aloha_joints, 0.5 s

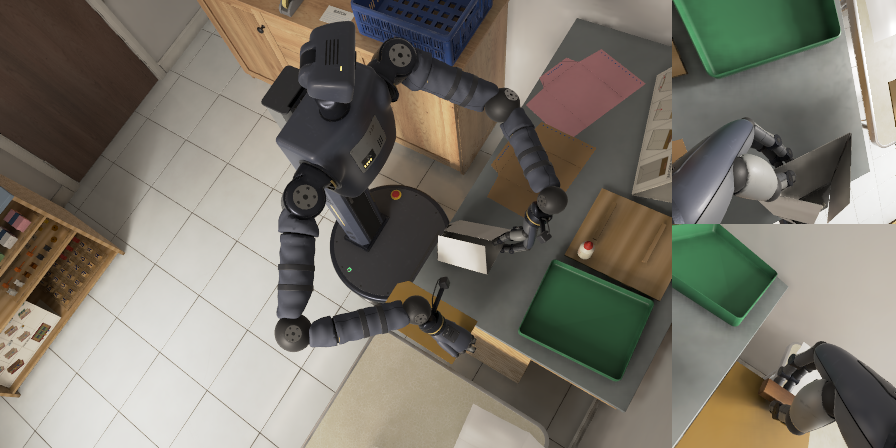R joints 61 65 -83 111 38 -55 63, 533 -294 894, 1 0 -100, 100 -2 1, 15, tips 15 32 124, 24 62 125, 6 61 126, -10 43 56, -22 42 50. L joints 57 19 -64 69 88 -85 60, 494 -3 901, -76 -49 -43, -53 10 84, 0, tips 15 -40 124, 24 -54 125, 6 -53 125, -10 -43 56, -22 -42 51. Torso joints 741. Base. Camera 717 -478 2454, -40 18 -90, 81 53 -25
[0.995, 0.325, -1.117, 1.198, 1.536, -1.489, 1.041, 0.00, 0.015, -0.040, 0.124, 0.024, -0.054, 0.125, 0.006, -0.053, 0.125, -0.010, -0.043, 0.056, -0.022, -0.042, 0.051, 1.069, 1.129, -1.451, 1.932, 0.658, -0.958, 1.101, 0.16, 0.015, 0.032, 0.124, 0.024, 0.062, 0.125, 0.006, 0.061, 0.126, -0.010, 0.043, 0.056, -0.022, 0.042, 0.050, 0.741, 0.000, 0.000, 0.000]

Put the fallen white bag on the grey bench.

[0.989, 0.272, -1.123, 1.060, 1.519, -1.463, 0.950, 0.13, 0.015, -0.033, 0.124, 0.024, -0.060, 0.125, 0.006, -0.061, 0.125, -0.010, -0.041, 0.060, -0.022, -0.041, 0.054, 1.070, 1.129, -1.451, 1.931, 0.661, -0.959, 1.099, 0.01, 0.016, 0.049, 0.118, 0.023, 0.056, 0.123, 0.006, 0.053, 0.122, -0.010, 0.044, 0.055, -0.022, 0.041, 0.051, 0.741, 0.000, 0.000, 0.000]
